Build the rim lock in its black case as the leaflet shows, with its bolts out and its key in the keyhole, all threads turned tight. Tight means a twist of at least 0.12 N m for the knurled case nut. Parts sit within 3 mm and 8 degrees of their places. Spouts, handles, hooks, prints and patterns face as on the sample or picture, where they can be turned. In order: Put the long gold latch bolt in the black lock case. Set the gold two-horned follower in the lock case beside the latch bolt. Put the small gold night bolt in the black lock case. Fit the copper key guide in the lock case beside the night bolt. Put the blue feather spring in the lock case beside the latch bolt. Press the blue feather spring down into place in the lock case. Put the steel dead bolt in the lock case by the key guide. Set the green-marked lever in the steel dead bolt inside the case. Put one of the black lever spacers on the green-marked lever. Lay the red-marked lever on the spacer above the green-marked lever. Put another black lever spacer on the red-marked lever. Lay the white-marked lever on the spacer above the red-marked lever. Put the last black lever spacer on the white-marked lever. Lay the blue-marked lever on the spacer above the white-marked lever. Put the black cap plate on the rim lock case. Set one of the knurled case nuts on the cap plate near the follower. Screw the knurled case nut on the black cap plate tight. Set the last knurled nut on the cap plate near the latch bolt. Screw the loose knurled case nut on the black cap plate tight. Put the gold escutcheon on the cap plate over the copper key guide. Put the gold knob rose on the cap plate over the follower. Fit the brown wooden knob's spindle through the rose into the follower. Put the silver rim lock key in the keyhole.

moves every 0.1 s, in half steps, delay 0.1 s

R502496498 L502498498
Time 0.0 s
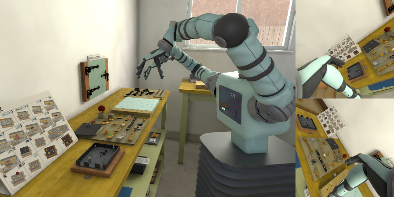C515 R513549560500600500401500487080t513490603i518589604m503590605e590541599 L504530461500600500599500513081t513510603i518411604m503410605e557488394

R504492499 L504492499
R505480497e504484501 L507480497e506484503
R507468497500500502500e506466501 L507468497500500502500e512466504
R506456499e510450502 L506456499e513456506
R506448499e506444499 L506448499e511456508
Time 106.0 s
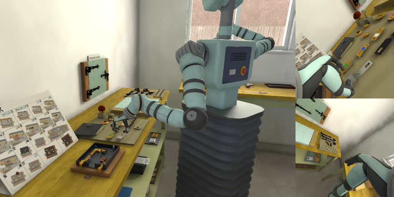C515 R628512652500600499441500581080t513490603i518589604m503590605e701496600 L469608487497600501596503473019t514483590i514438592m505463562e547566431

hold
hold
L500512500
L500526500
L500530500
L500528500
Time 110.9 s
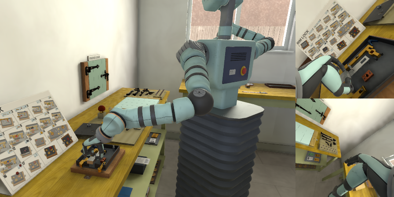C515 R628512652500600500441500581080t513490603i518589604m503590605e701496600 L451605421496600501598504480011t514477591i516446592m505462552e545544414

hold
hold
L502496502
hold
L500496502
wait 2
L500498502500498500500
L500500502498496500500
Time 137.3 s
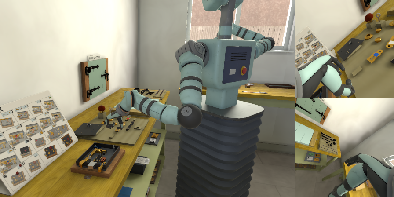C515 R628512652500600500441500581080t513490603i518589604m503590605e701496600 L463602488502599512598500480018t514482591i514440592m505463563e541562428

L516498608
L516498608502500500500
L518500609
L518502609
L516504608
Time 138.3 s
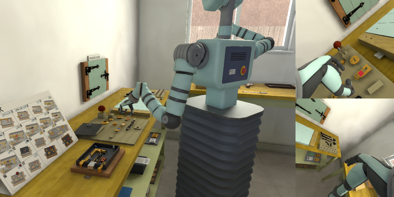C515 R628512653500600499441500581080t513490603i518589604m503590605e701496600 L473605547503599513598500481018t514482591i514440592m505463563e531584474

L505518529
L501512508
L500502498
hold
hold
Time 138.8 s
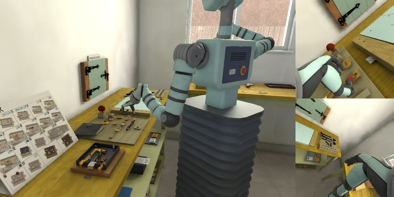C515 R628512653500600499441500581080t513490603i518589604m503590605e701496600 L474608553503599514598500481018t514482591i514440592m505463563e531584480

hold
hold
hold
L499498496
hold
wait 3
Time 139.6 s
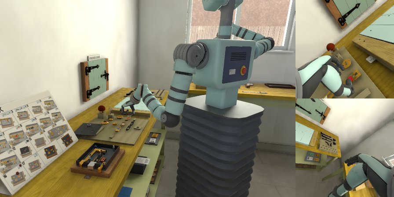C515 R628512653500600499441500581080t513490603i518589604m503590605e701496600 L474608553503599514598500481018t514482591i514440592m505463563e531584479

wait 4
L498512498
L498526498
L498528498
L498526498e492498488
L498514498
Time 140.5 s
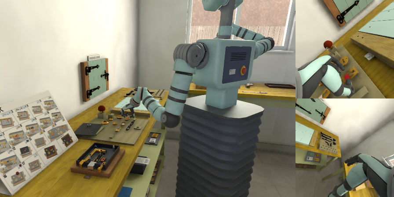C515 R628512653500600499441500581080t513490603i518589604m503590605e701496600 L473614553503599514598500481018t514482591i514440592m505463563e531584478

hold
hold
L498498498t500497500i500503500
Lt500495500i500506500
L496498499
Li501506500
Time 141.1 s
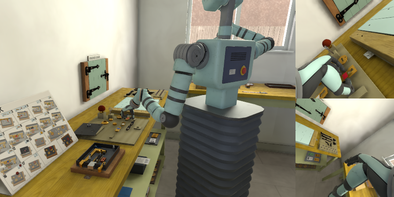C515 R628512653500600499441500581080t513490603i518589604m503590605e701496600 L473615553503599514598500481013t514479591i514443592m505463563e529584477

Li501506500
Lt501498500i501506500
Lt500501499i500501499
Lt500499499i500501498m500500498
Lm500500497
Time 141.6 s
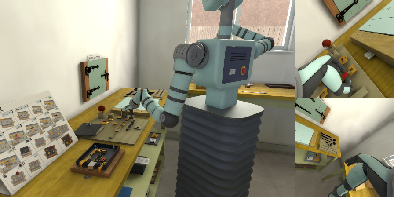C515 R628512653500600499441500581080t513490603i518589604m503590605e701496600 L473615553503599514598500481009t514478591i515448592m506463563e529584477

Lt500496499i500504499
L498496498m500500497
L498488498m500500497
L499480494500502502500
L496470475500510502500m500500497
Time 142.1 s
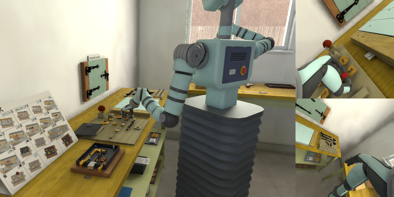C515 R628512653500600499441500581080t513490603i518589604m503590605e701496600 L473614553503599514598500481007t514476591i515449592m506463558e529584478

L492464452500522500500
L488466427500540500500
L483470408500554500500t500497498
L484476402500562498500i501504498m500500499
L485482408500564498500
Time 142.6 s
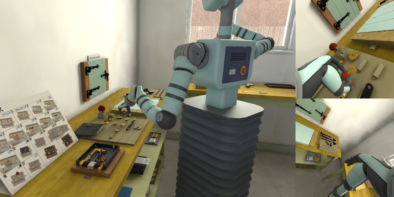C515 R628512653500600499441500581080t513490603i518589604m503590605e701496600 L470606536506599512586501449007t514476591i515449592m506463556e523578458

L486486414500564500500
L487488421498564500500
L486490425498564500500e464410437
L486492427500564498500e472428459
L486492429500564498500e478448476
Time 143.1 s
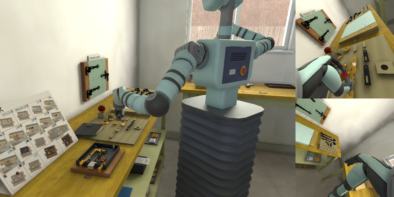C515 R628512652500600499441500581080t513490603i518589604m503590605e701496600 L467603513511599505540500409007t514476591i515450591m506463555e511553431

L487492431500562500500
L487494433500564500500
L489494433500564500500
L489496433500564500500
L489496433498564500500
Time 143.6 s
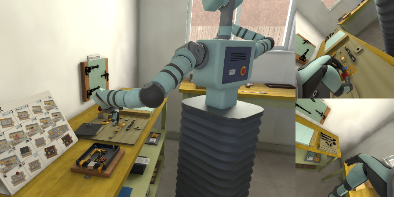C515 R628512652500600499441500581080t513490603i518589604m503590605e701496600 L463601495512599498481501402007t514476591i515450591m506463555e506543428

L489496431498564500500
L489498431498564500500
L492500430498564500500
L492500428498564502500
L490498425496564501500
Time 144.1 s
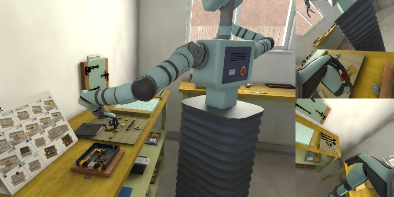C515 R628512652500600499441500581080t513490603i518589604m503590605e701496600 L461601478509599493433501426007t514476591i515450591m506463555e498537431

L488498425496564499500
L489502421498564500500
L490502415498564502500
L489504407496566501500
L488506403496564501500
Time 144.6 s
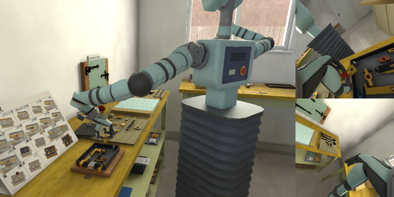C515 R628512652500600499441500581080t513490603i518589604m503590605e701496600 L457602454501599490401500484007t514476591i515450591m506463555e495534433

L487510407498556500500t501497498i500503499m500499499e517520495
L490514413496546499500e517522495
L492518438496530501500e511514498
L495520467496514501500e504512503
L498512486
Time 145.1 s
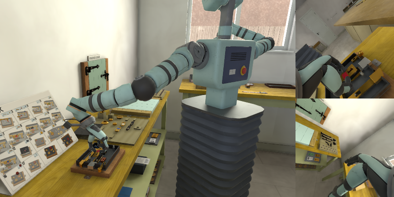C515 R628512652500600500441500581080t513490603i518589604m503590605e701496600 L453606433497599490403500525007t515476591i515449592m506462554e498537432

hold
Lt499499499i500502500m500501501
Lm500501502
hold
Lt500498498m500500502
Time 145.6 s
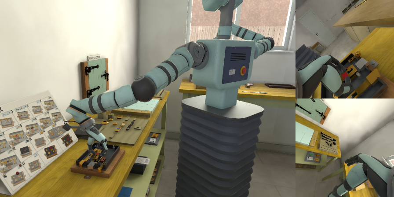C515 R628512652500600499441500581080t513490603i518589604m503590605e701496600 L453607432497599489403500526007t515476591i515449592m506463555e498538432

L502496500
L504496503
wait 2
L500498500
hold
L500498500496502501500
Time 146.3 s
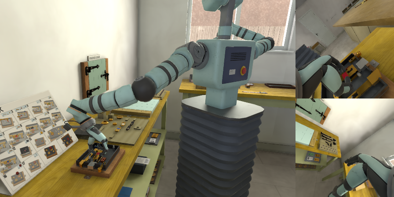C515 R628512652500600499441500581080t513490603i518589604m503590605e701496600 L454607432497599489403500525007t515476591i515449592m506463557e498538432

L502498502487504506500
L502502502485504506500
L502506500491502503500
L500510500
L500510500
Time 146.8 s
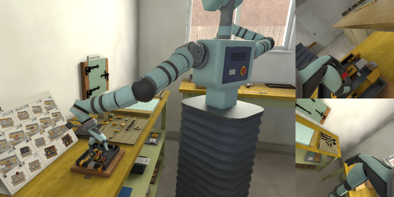C515 R628512652500600499441500581080t513490603i518589604m503590605e701496600 L454608432493598481404499528007t515476591i515449592m506463557e498539432

L500506500
hold
hold
hold
hold
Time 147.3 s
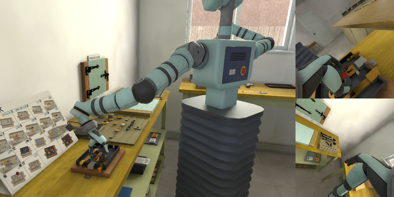C515 R628512652500600499441500581080t513490603i518589604m503590605e701496600 L453610432493598480404499528007t515475590i515449593m506463557e498540433

Lt500500499i500502499
Lt501500500i500501500
Lt500501500i500499500
Lt500502500i500498500
Lt500503500i500497500
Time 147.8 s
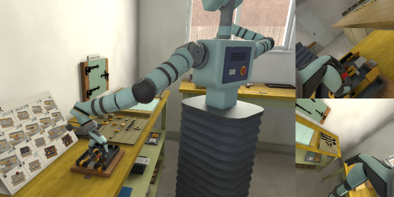C515 R628512652500600499441500581080t513490603i518589604m503590605e701496600 L453610432493598480404499528008t515476590i515448593m506463557e498540433

Lt499503500i499497500
Lt499504500i499493499m500500503
Lt499502500m500500504
Lm500500504
Li500499500m500500503
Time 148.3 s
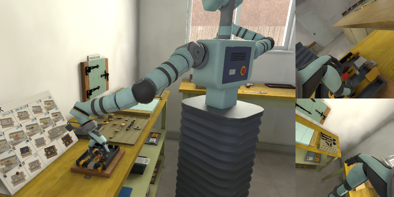C515 R628512652500600499441500581080t513490603i518589604m503590605e701496600 L453610432493598481404499528016t514481590i514441592m506463559e498540433

hold
hold
L503486509500498500500t500499500i500501500
L507474519500492500500t501496499i501504498m500500499
L513470545500476500500t500499500i500502499m500500501
L519472568502458500500t500497499i500503499m500500499
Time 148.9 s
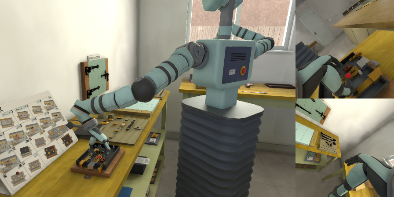C515 R628512652500600499441500581080t513490603i518589604m503590605e701496600 L454608434494598480404499526016t514480590i514441592m506463562e498538432

L519478580502446498500t500501501i500499501m500500501
L519484580502438498500
L518486576502436500500
L519488570504436501500
L518490564504436499500
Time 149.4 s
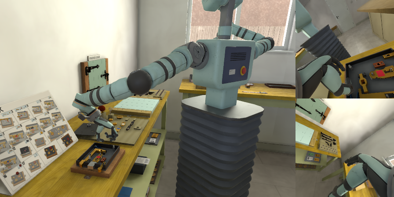C515 R628512652500600499441500581080t513490603i518589604m503590605e701496600 L459603455503598480403498476014t514479591i514442591m506463562e494532433

L516490562504436499500e521510485
L514492559504436501500
L517494558502436500500
L515494557502436500500
L515494557502436502500
